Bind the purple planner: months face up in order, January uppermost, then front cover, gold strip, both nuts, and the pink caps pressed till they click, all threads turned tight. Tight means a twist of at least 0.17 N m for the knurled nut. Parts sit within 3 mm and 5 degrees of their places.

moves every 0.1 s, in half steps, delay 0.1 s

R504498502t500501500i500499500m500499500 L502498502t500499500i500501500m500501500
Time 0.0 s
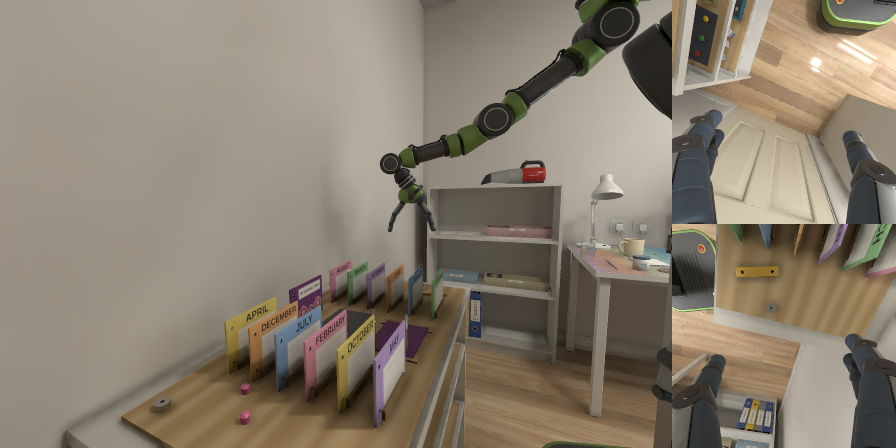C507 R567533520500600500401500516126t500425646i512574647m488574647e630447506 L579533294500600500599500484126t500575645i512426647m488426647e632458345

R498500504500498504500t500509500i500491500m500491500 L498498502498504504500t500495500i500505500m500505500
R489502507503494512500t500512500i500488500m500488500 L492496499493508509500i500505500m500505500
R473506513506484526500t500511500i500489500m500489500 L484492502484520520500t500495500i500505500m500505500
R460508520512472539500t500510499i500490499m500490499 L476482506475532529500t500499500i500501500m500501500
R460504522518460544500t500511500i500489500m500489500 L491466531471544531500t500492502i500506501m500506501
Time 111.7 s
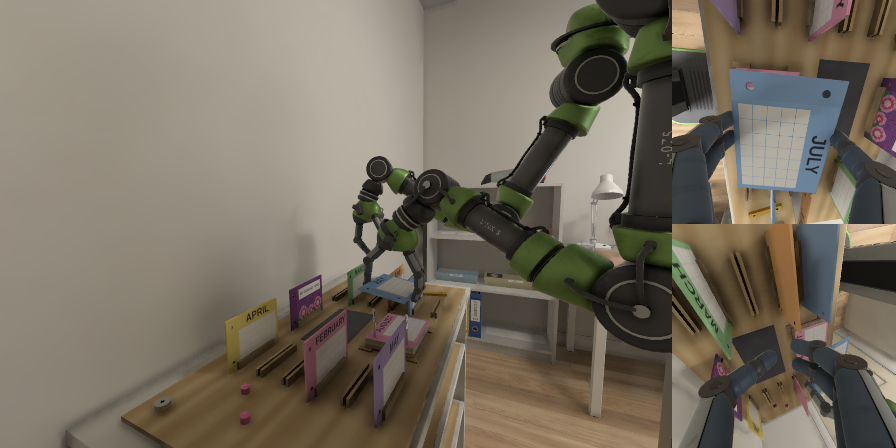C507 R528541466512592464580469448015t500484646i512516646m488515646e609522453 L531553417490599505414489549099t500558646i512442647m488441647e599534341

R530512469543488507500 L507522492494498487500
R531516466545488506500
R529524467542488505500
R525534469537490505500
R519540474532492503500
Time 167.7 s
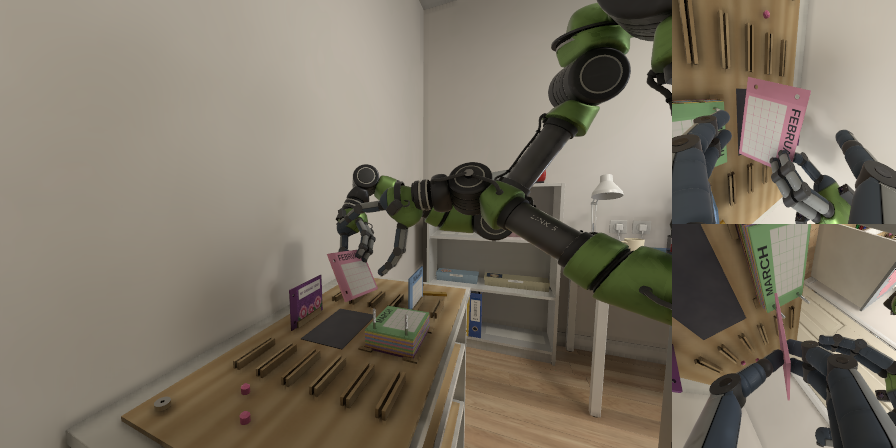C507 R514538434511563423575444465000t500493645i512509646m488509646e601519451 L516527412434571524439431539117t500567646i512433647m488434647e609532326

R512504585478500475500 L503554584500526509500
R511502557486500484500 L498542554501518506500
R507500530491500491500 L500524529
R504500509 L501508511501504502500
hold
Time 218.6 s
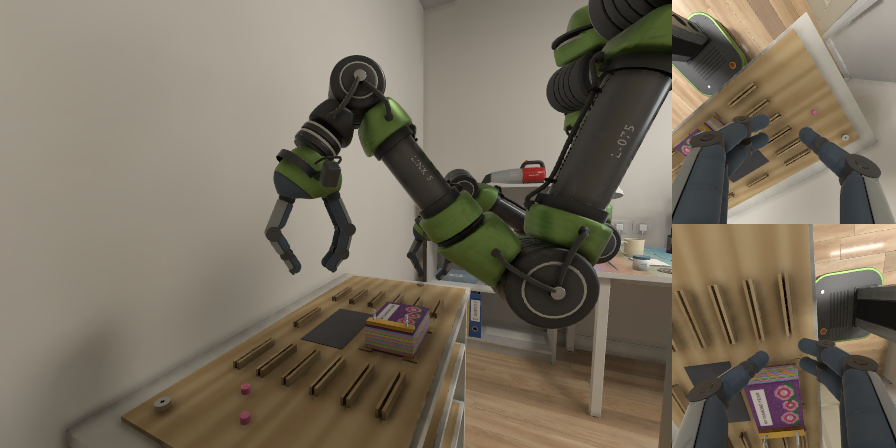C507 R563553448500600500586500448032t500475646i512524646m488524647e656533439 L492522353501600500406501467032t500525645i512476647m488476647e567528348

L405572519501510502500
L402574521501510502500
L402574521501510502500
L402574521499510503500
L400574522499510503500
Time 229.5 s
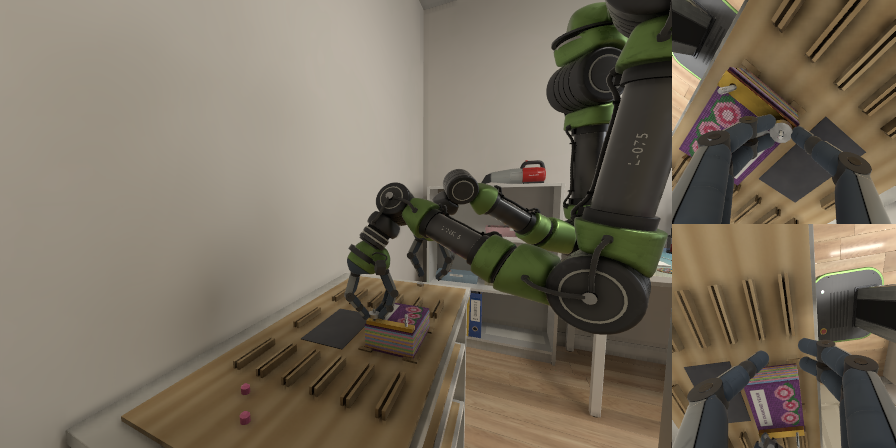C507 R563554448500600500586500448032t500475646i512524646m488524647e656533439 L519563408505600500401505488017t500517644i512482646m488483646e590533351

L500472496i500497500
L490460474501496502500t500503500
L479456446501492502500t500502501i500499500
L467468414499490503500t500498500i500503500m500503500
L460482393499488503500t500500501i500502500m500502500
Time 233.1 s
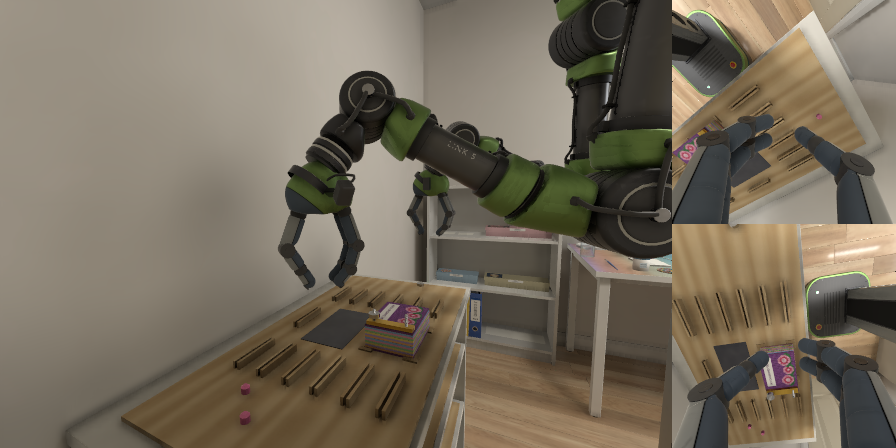C507 R563523448500600500586500448032t500475646i512524646m488524647e655505439 L497525352500600500406501466023t500520646i512480647m488480646e590505343

R502450499e500448500 L503450501e502448499
R503456501e504448500 L504456500e504448500
R503468501e504456500 L504468498e506456499
hold
hold
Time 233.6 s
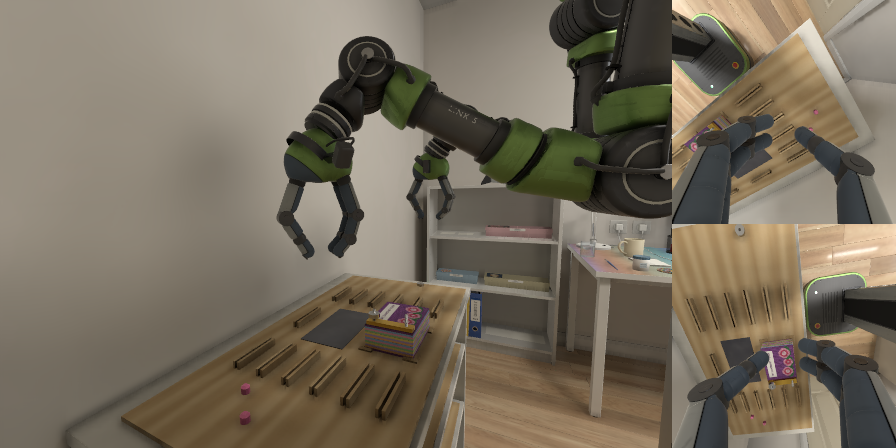C507 R562514448500600500586500448032t500475646i512524646m488524647e656494439 L497515352501600500406501466023t500520646i512480647m488480646e591494343

hold
hold
hold
hold
R505508511500502500500
R507522525500504500500
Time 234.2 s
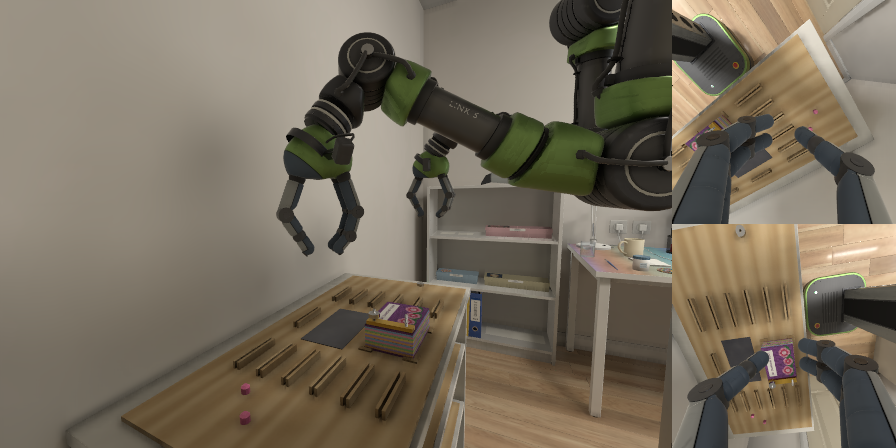C507 R562513448500600500586500448032t500475646i512524646m488524647e656493439 L497514352501600500406501466023t500520646i512480647m488480646e591493343

R511546552500510500500
R512566574500514500500
R516582592501516502500
R517588600501518502500
R519590604503518501500
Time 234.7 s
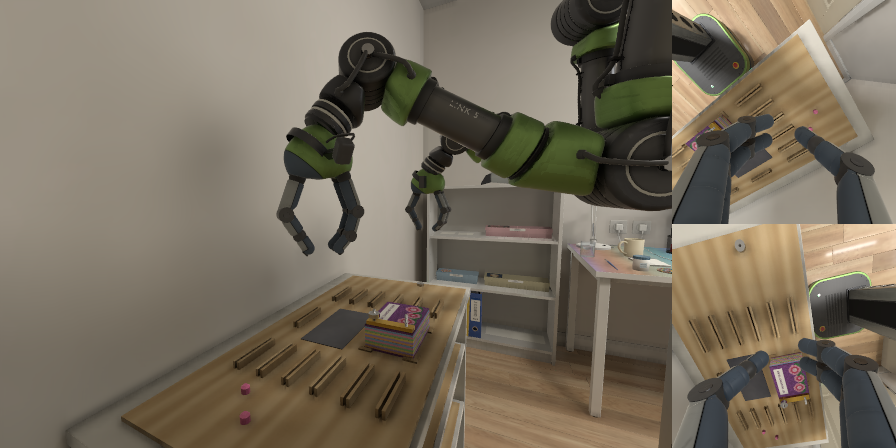C507 R564525462501600499581499441032t500475646i512524646m488524647e660493437 L497514352501600500406501466023t500520646i512480647m488480646e591493343

R516590603502518499500
R516592603502518499500
R517592604501518502500
R517592604501518502500
R517592604503518501500
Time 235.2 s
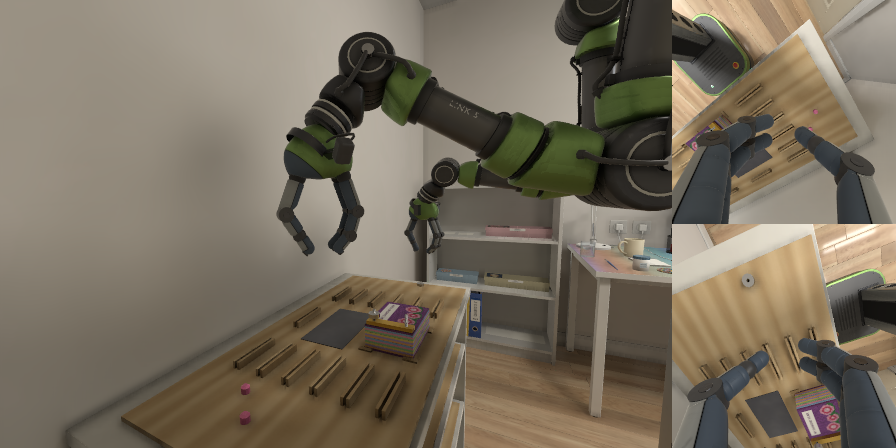C507 R568545484501600499572499431032t500475646i512524646m488524647e659493435 L497514352501600500406501466023t500520646i512480647m488480646e591493343

R516590603503518501500
R516588603503518501500
R516580592503518501500
R513568577503514501500
R509546553503510501500
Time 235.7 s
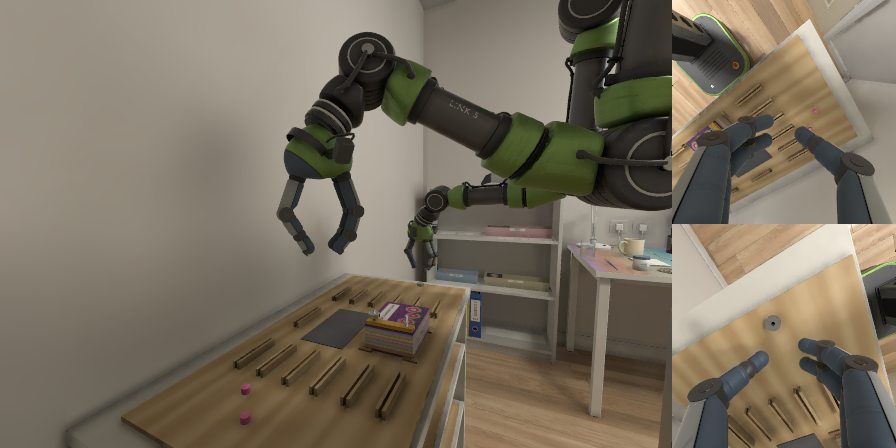C507 R571565506500600499562499422032t500475646i512524646m488524647e650493440 L497514352501600500406501466023t500520646i512480647m488480646e591493343

R504524529 L502498499
R502508510
hold
hold
hold
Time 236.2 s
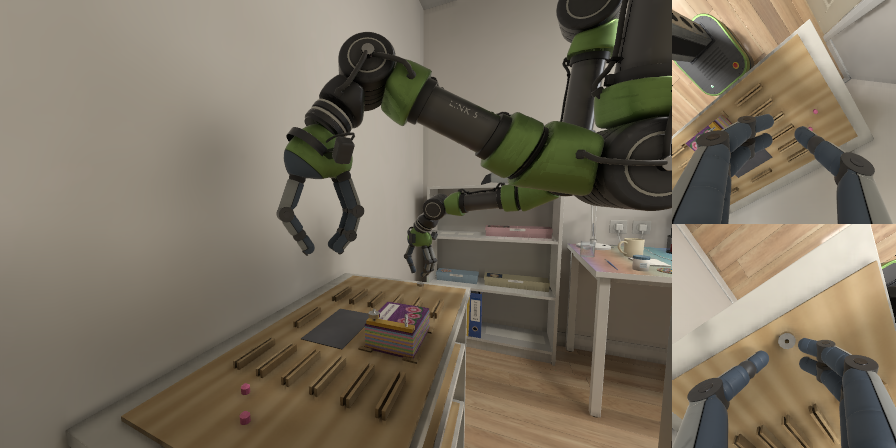C507 R572569511500600500560500420032t500475646i512524646m488524647e646493443 L497514352501600500406501466023t500520646i512480647m488480646e591493343

hold
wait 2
R502508499
R504520498
R505536498
R505546498499500498500
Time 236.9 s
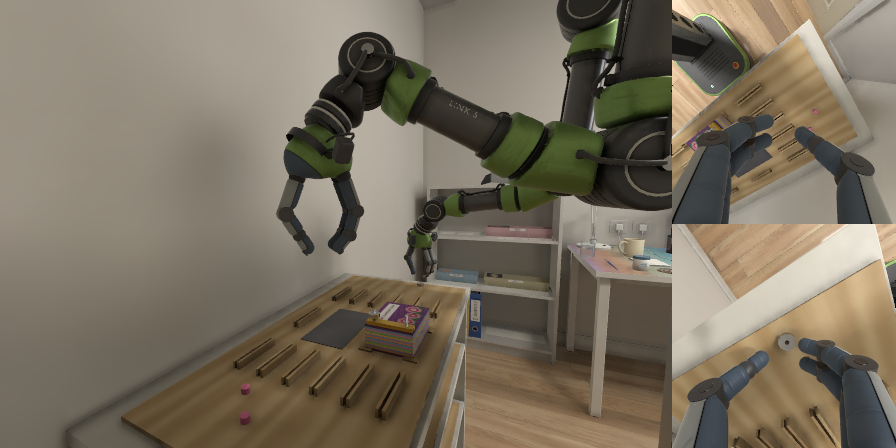C507 R572572511500600500560500420032t500475646i512524646m488524647e646493443 L497514352501600500406501466023t500520646i512480647m488480646e591493343

R504544498
R504536498t500504500i500496500m500496500
R502522499t500505500m500495500
R502512499t500505500i500495500m500495500
Rt500505500i500495500m500495500
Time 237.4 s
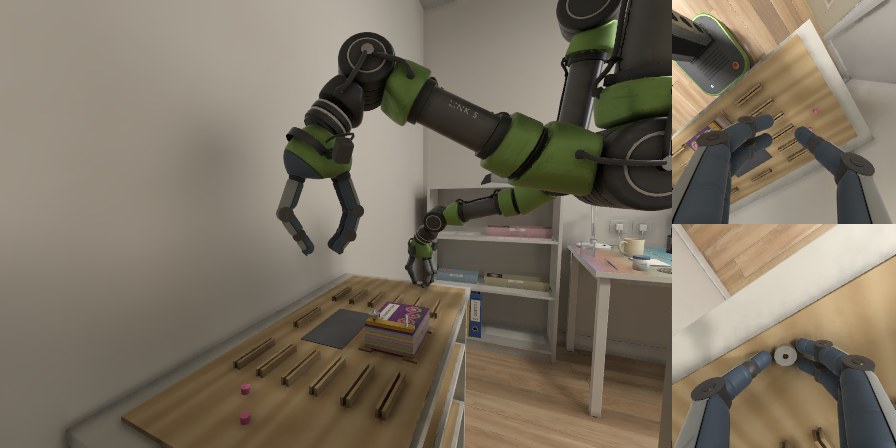C507 R572580511501600500560500420025t500478646i512521646m488521647e644493444 L497514352501600500406501466023t500520646i512480647m488480646e591493343

Rt500505500i500495500m500495500
Rt500503500i500498500m500498500
Rt500507498i500496499m500495499
Rt500512495i500492497m500492497
R505500496t500516493i500489496m500488495
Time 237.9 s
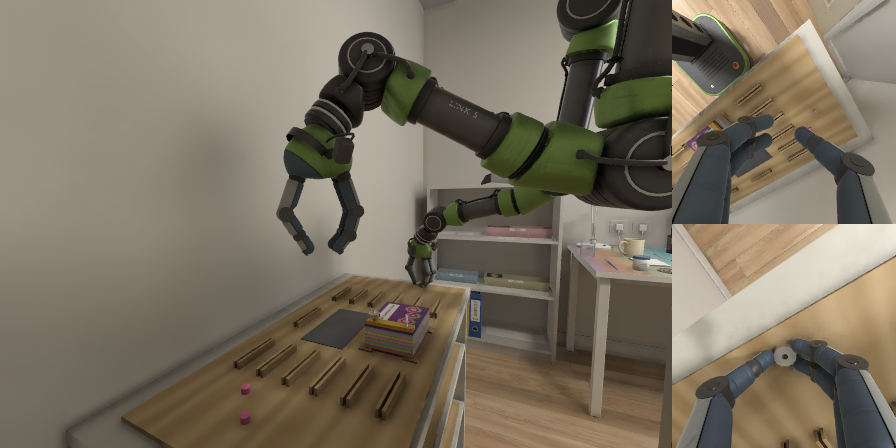C507 R572580511500600500560500420017t500482646i512516646m488517647e644492445 L497514352501600500406501466023t500520646i512480647m488480646e591493343

R504488498
R500472496t500512495i500488496m500489496
R491456471
R481450438t500511496
R470454406
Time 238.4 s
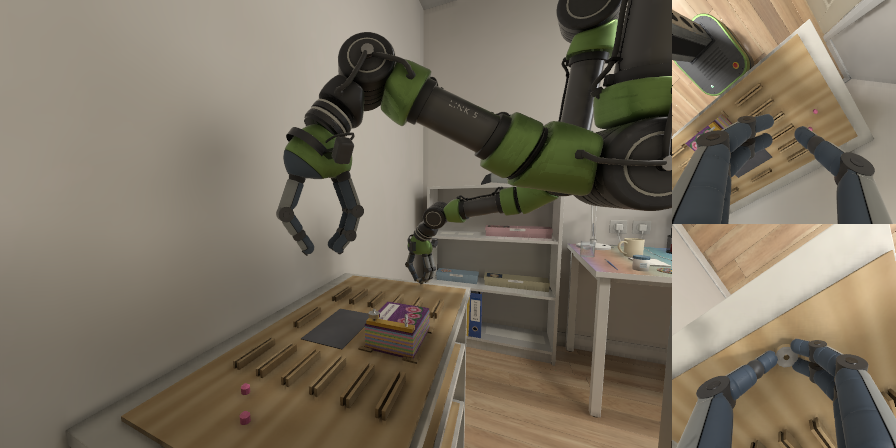C507 R571575508501600500560500420014t500485644i512516646m488516646e645493443 L497514352501600500406501466023t500520646i512480647m488480646e591493343

R464464387
R459472378
R456476375
R458476374
R458476374
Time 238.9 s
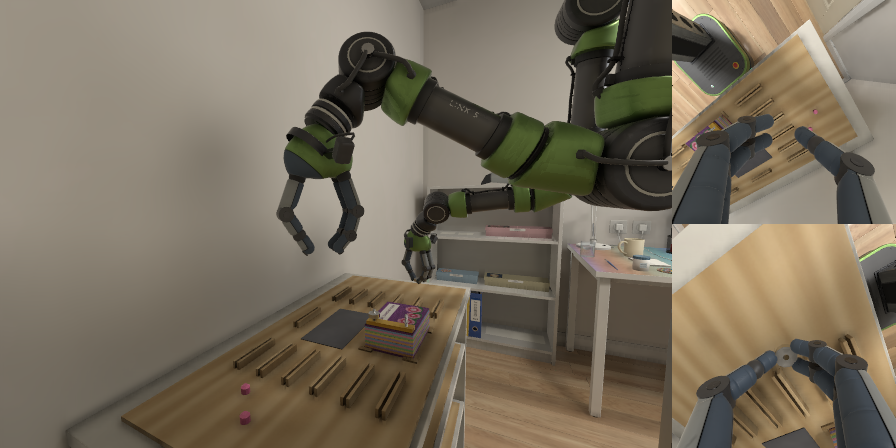C507 R563568484501600501560500420014t500484644i512515646m488515646e651493439 L497514352501600500406501466023t500520646i512480647m488480646e591493343

R459476376
R459476376
R458476374
R458476374
R458476374
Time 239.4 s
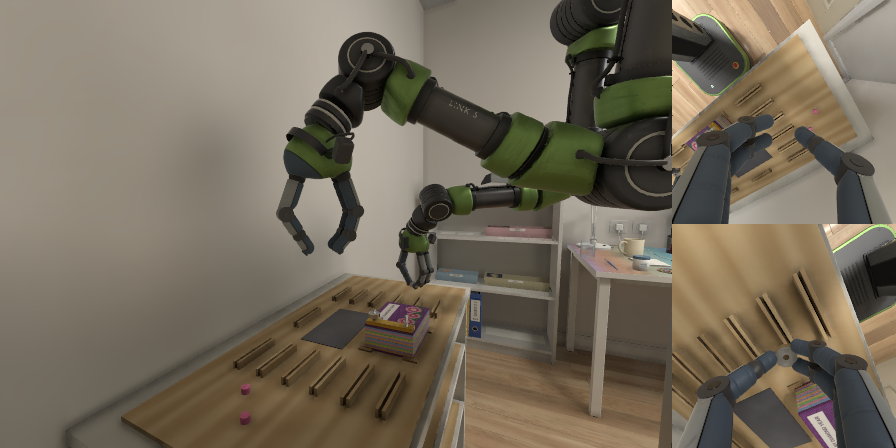C507 R553563457501600501560500420014t500484644i512515646m488515646e649493439 L497514352501600500406501466023t500520646i512480647m488480646e591493343

R459474376
R459474376
R459474376
R458476374
R458476374
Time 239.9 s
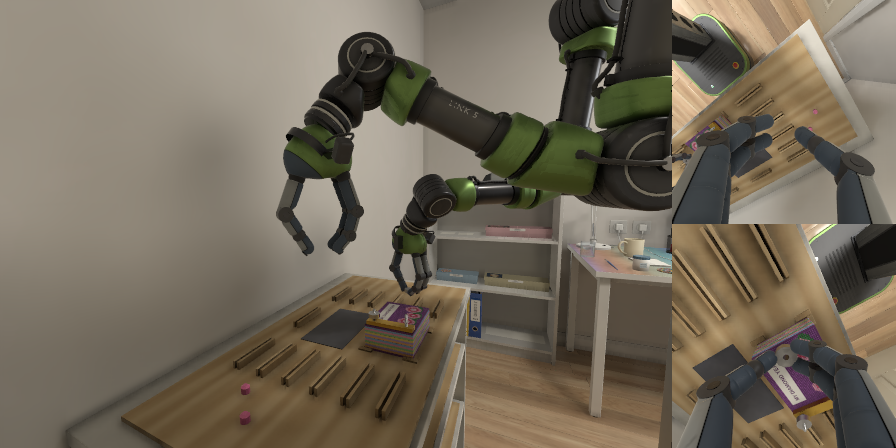C507 R544558430501600501560500420014t500484644i512515646m488515646e639492436 L497514352501600500406501466023t500520646i512480647m488480646e591493343

R459476376498500501500
R459474378
R465478391
R471482408
R484492441
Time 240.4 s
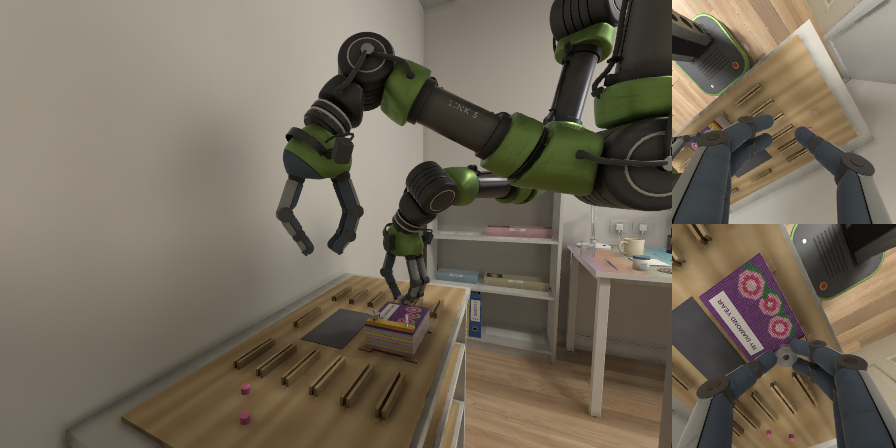C507 R535553404500600501560500420014t500484644i512515646m488515646e624488427 L496514352501600500406501466023t500520646i512480647m488480646e591493343

R493498470
R499502494
hold
Rt500511496i500488495
hold
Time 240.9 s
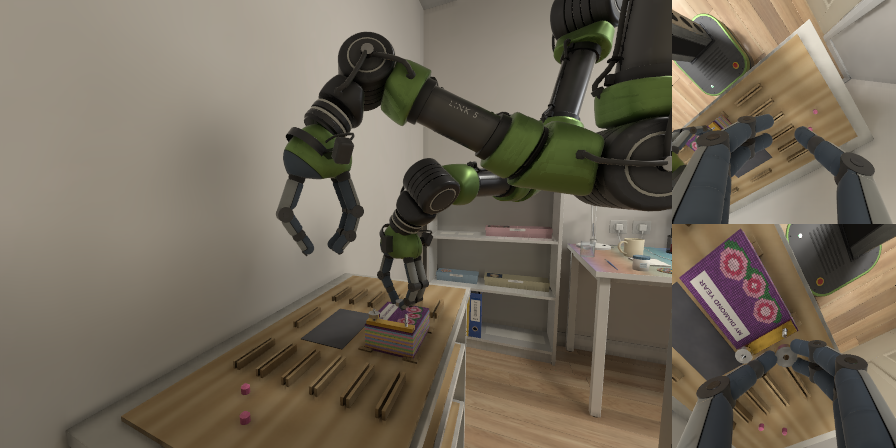C507 R533553399500600500560500420014t500484644i512515646m488515646e620486423 L497514352501600500406501466023t500520646i512480647m488480646e591493343

hold
hold
hold
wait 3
R510506507498500496500
R516512510496500495500
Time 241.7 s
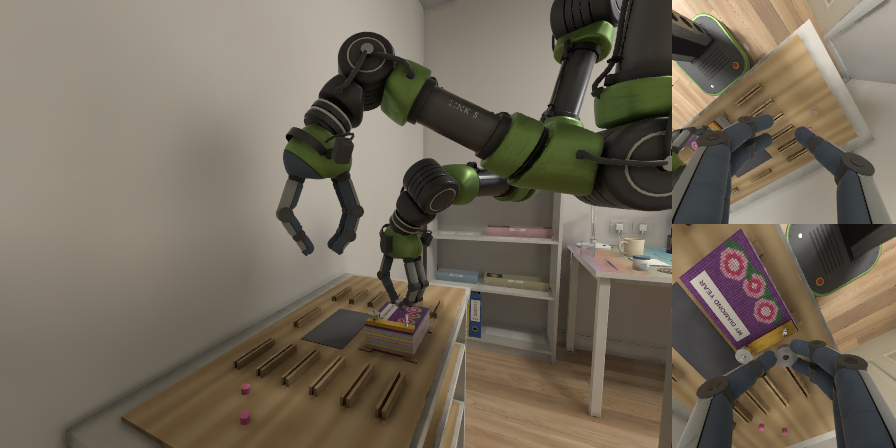C507 R533553399500600500560500420014t500484644i512515646m488515646e620486423 L497514352501600500406501466023t500520646i512480647m488480646e591493343

R519518513496500495500
R514520511496500495500
R510518507
R506514504499500498500
R503510501
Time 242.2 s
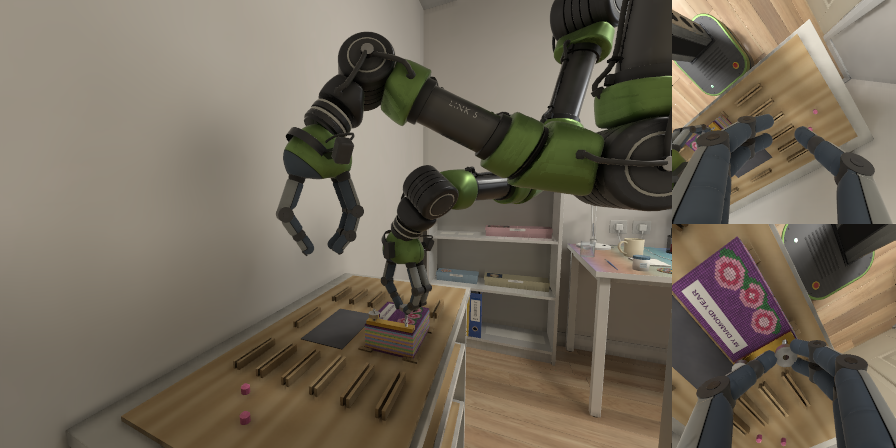C507 R535557400504600497560496420014t500484644i512515646m488515646e621487424 L497514352501600500406501466023t500520646i512480647m488480646e591493343

R503506501
R502508499
R503508501
R503506501
R503502501
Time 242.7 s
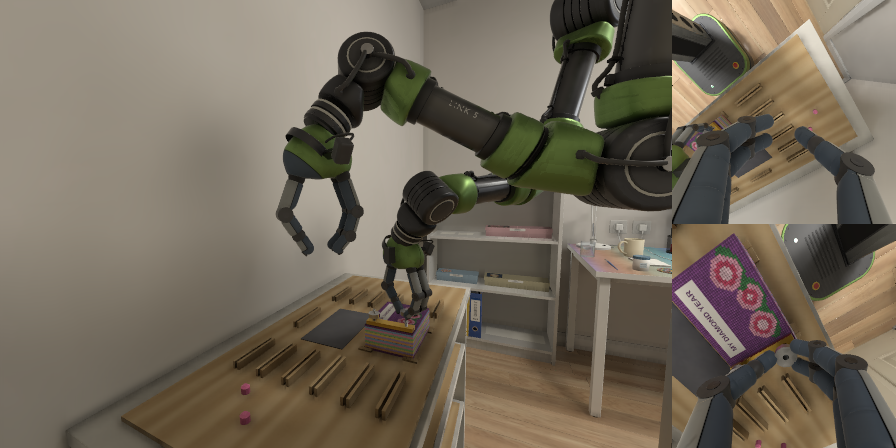C507 R535559401504600498560496420014t500484644i512515646m488515646e621487424 L496514352501600500406501466023t500520646i512480647m488480646e591493343

hold
hold
R503506501
R503512501
R503518501
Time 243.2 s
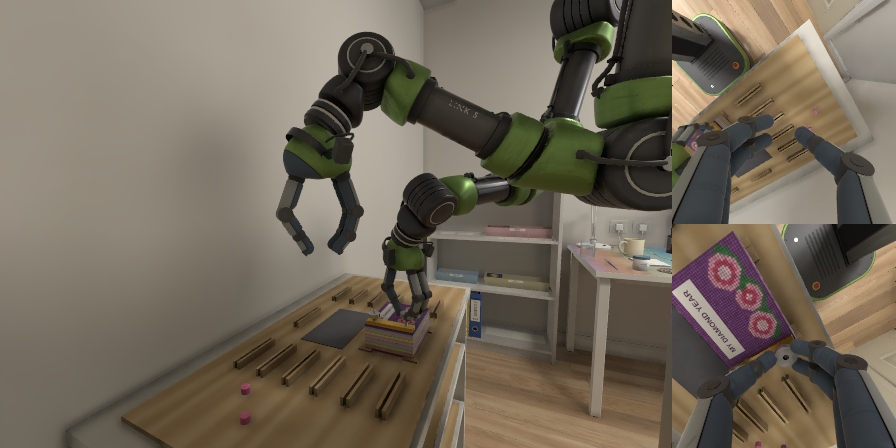C507 R535560401504600498560496420014t500484644i512515646m488515646e620487424 L496514352501600500406501466023t500520646i512480647m488480646e591493343

R503518501t500508497i500491496m500492497
Rt500503499i500497499m500497499
R503504501500502500500t500499500i500501500m500501500 L503498503t500502500i500499500m500499501
R503500501t500498500i500502500m500502500 L510504508498504501500
R503498501t500497500i500503500m500503500 L518514520498510501500m500499500
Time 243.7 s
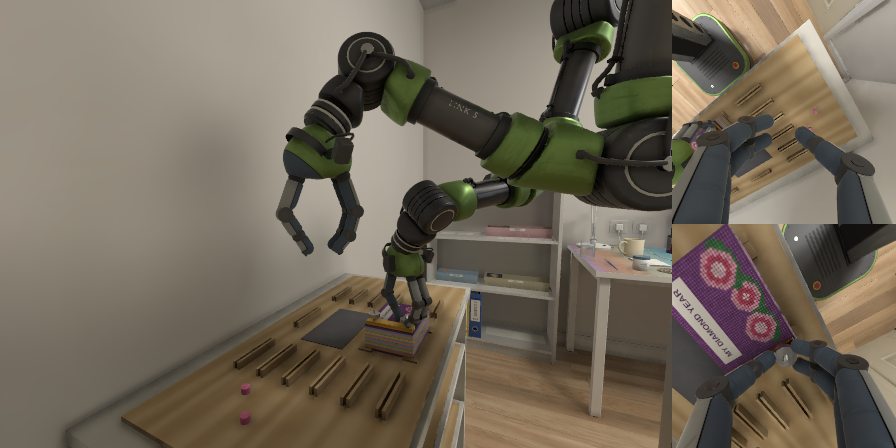C507 R535563401504600498559496420017t500482645i512516646m488516646e620486424 L497514352501600500406501466024t500521646i512480647m488480647e591493343

R503486501t500497500i500503500m500503500 L533530538500520500500
R503472503499498503500t500498500 L547546555500530500500
R505460515497492508500 L558558570500536500500
R507460530494486516500t500502501i500497501m500497501 L566564577500540500500
R512472545491478524500t500503501m500496501 L568566581501542502500
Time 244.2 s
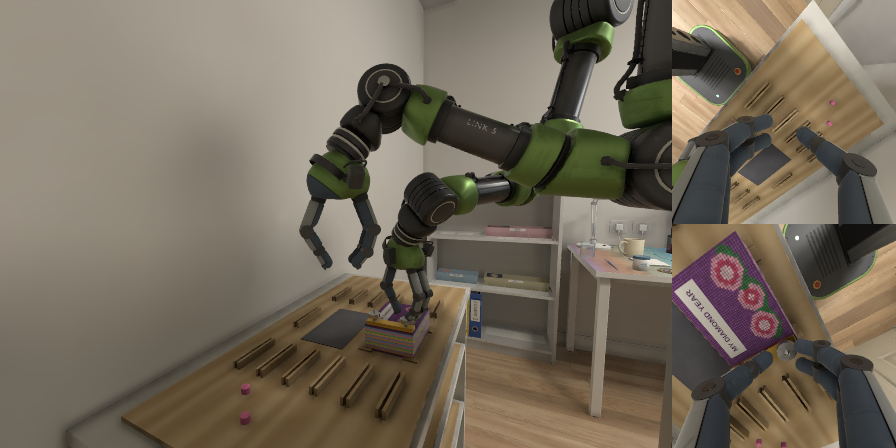C507 R535558402502600497561496421023t500479645i512519646m488520646e622487425 L504523362501600499401500483026t500522646i512479647m488479646e599493341

R512488554489474529500i500496500m500495500 L568568581503544501500
R514500560490470531500t500505500i500495500m500494500 L568568581502544499500
R512504560488470532500t500505500i500495500m500494500 L568568581502544499500
R512506560488470532500t500505500i500495500m500495500 L566568582500544500500
R512506560488470532500t500501499i500499499m500498499 L565568580500544500500
